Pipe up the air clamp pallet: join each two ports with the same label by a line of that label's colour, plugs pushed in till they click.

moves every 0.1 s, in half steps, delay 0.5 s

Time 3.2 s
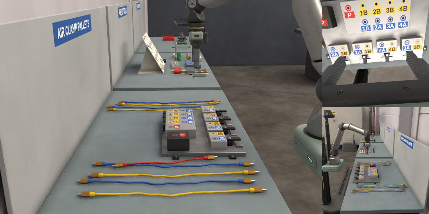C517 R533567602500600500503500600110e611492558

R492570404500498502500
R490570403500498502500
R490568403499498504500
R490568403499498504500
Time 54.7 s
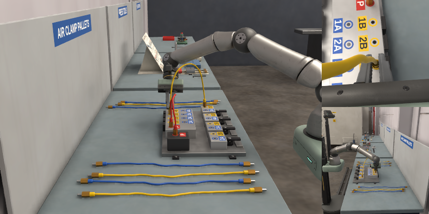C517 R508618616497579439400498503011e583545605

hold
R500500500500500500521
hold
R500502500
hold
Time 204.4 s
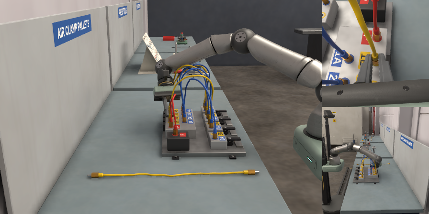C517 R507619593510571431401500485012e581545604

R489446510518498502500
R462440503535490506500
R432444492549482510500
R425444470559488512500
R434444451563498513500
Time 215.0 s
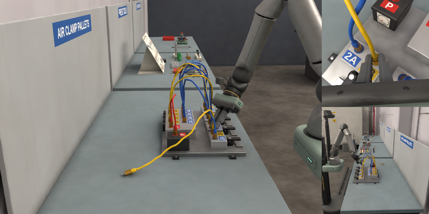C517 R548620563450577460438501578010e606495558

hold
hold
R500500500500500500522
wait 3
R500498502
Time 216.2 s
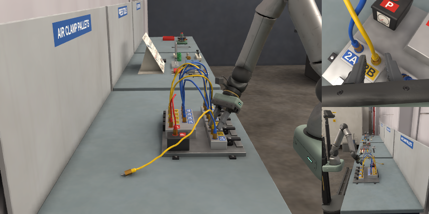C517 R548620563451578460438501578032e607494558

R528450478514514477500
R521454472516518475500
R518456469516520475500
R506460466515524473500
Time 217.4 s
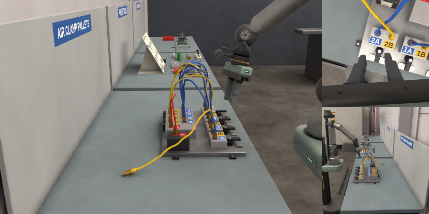C517 R559591552480598492470502595032e647485544

R433502447490564473500
R430506450487566476500
R429512454484568480500
R430514456483568484500e430538510
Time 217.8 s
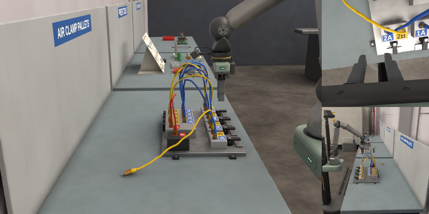C517 R548586539506600498515501599032e629486544

R428518458482568488500
R427524460482568489500
R429528462481568493500
R428530466481568495500
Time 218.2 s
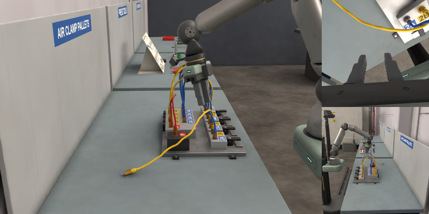C517 R533587528522596483561500579032e606494542

R429534471482570500500
R428540474483570502500
R429542479487570503500
R428546483488572505500
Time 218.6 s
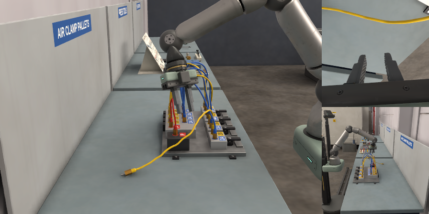C517 R517591518517590460592499539032e591502544

R431552486488572507500
R432556492490572508500
R433558496494570507500
R438558501496568507500
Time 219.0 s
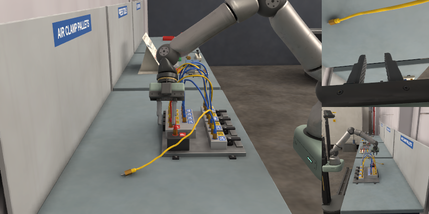C517 R501599511493584446599500487032e585506544

R448550504499558506500
R462540503499544504500
R479524503501526504500
R493508504501510502500
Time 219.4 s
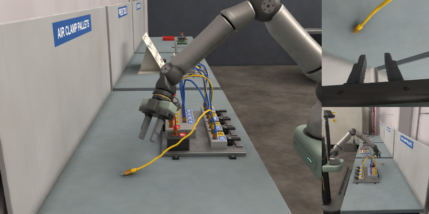C517 R485611508462578451578499438032e581510542

hold
hold
R500514500500512502497
R502532499500522502500
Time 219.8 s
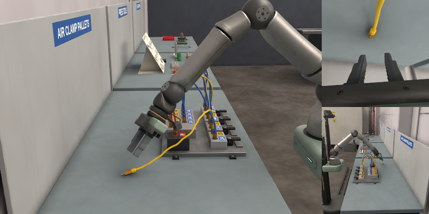C517 R475621508443576468549499413032e576516538

R504540499500524500497
R502540500500522502500
R501540496500518502500
R499538498
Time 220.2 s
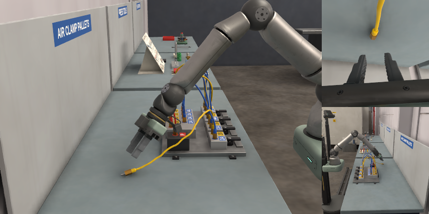C517 R474622508441575470546500411032e575517539

R500528498
hold
hold
R500500498
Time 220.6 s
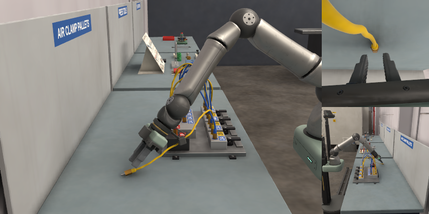C517 R475631508437575481529500404027e569525555

R500502500500500500473
hold
hold
hold
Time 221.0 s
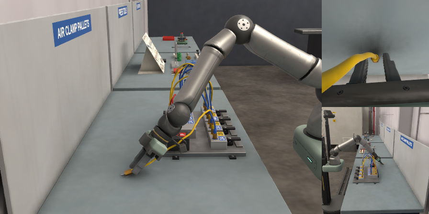C517 R475635508436575482527500404027e566530558

hold
hold
R502472500
R504448501500498500500
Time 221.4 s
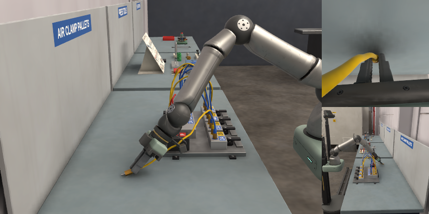C517 R475636508436575482527500404011e566530558

R515448508500492500500
R521462513500488498500
R526468519503486497500
R528470513503486497500
R529464517501484496500
R537448527501478494500
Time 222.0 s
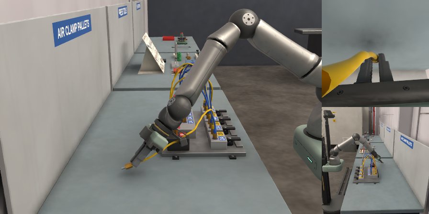C517 R476628508436575481529500404011e569525556

R547436534504474493500
R547436554507474489500
R540434571510474484500
R529434585513478479500
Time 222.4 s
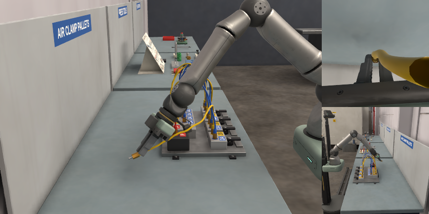C517 R482621512440576475539501408011e577515552

R516442596518482478500
R501452605520488476500
R491462607523494473500
R484472609525498471500
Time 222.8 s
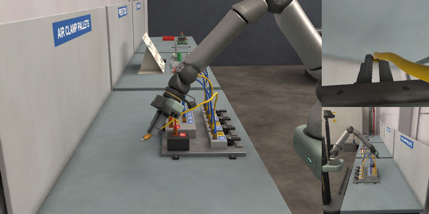C517 R491607521451581467556501417011e589503539

R480480610525500471500
R478488610525502471500
R478496610525502471500
R482504609526502469500
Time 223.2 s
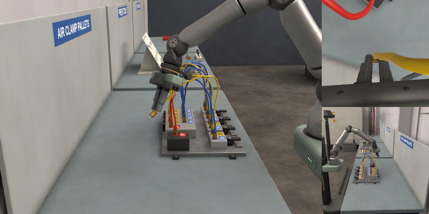C517 R494594542470592474566500424011e593501539

R488512610528504468500
R501524605531500466500
R520534597531496464500
R545542579530490468500
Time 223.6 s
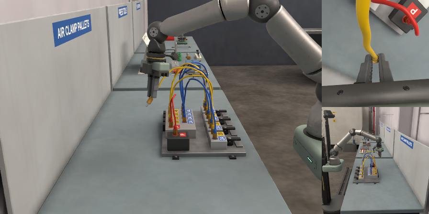C517 R490590567492599493565500424011e580511541

R566548559527484472500
R573548540522482477500
R565552528519484482500
R547550518513490487500
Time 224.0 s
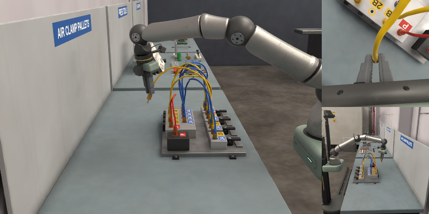C517 R489594591517597515565500424011e565530549

R524544510510496492500
R507532506505498495500
R502514500
hold
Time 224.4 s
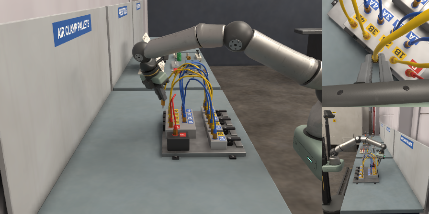C517 R503605603533587535573500431011e562534545

hold
hold
R500504500
R500510498
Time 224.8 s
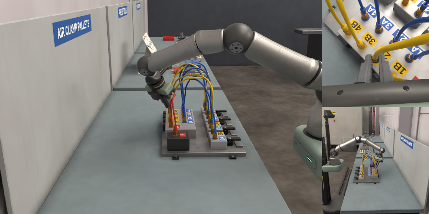C517 R508613605537583542575500434011e562535541

R500516498
R500516500
R502514500
R502514500
R500518500
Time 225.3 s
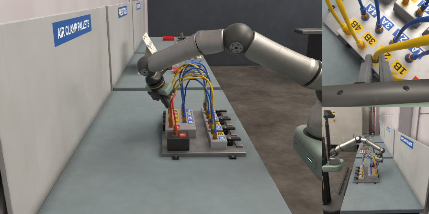C517 R508613605537583542575500434011e562535541

R500520500
R500522502
R501524502
R501528502
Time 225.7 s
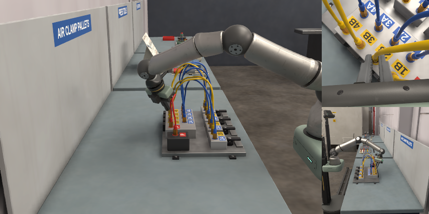C517 R508616605537583542575500434011e561537541

R501532502
R501538502
R503536503
R503534503
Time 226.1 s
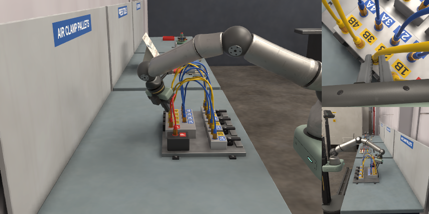C517 R508617605537583542575500434011e560538540

hold
hold
R501524502
R502514500
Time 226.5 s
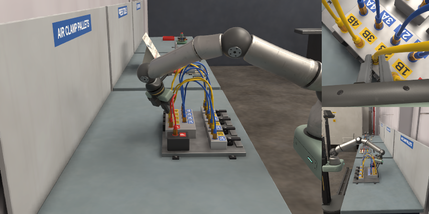C517 R508619605538582543575500434011e560539540

R502502500
R502494500
R502492500
hold
hold
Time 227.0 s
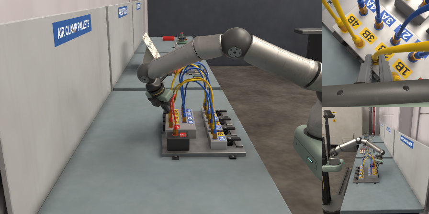C517 R508619605538582543575500434011e560539540

R500500500
hold
hold
hold
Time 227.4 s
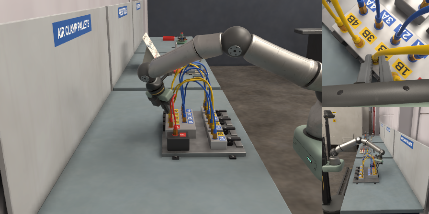C517 R508619605537583542575500434011e561538540

R500500500500500500521
hold
hold
R500500500
R495490495
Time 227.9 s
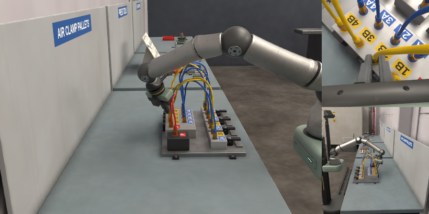C517 R508619605537583542575500434011e560538541

R486470482
R470452470
R455444464500500502500
R446438466497502503500
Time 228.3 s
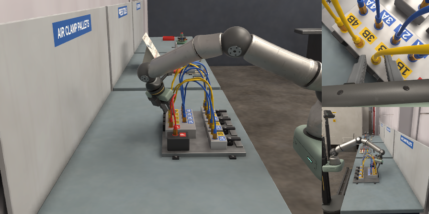C517 R508619605537583542575500434032e560538541

R441426471492506506500
R455414473492508508500
R495404470492508508500
R531398466492506506500
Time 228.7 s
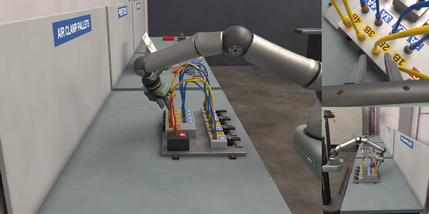C517 R503611601537583542575500434032e561537540

R551398469495506503500
R552402471500504500504
R544402471503498497500
R525410475508492492540
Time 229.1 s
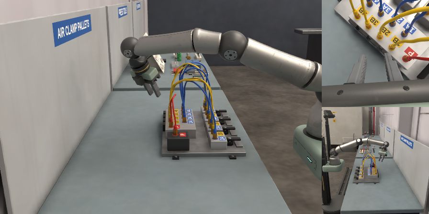C517 R493594594534587536572500431032e559542545

R492436484511490488540
R476464490511490488540
R482488498506494493534
hold
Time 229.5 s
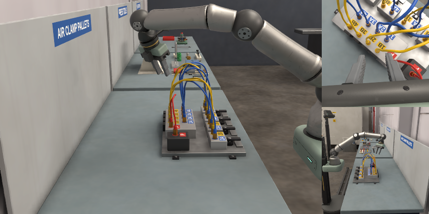C517 R503571587533588533570501429036e568525540

hold
hold
hold
hold
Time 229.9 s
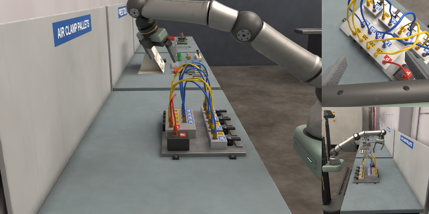C517 R502558583537583542575500434110e568526539

hold
hold
hold
hold
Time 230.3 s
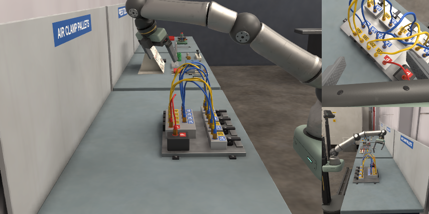C517 R502558583537583542575500434110e567527540

hold
hold
hold
hold
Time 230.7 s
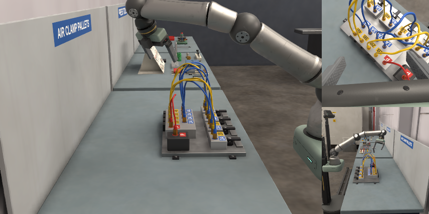C517 R502558583537583542575500434110e567527540

hold
hold
hold
hold
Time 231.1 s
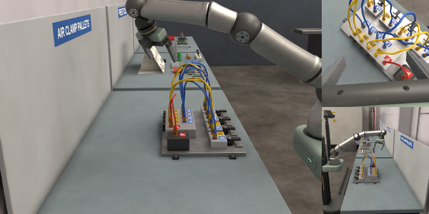C517 R501558583537583542575500434110e567527540

done
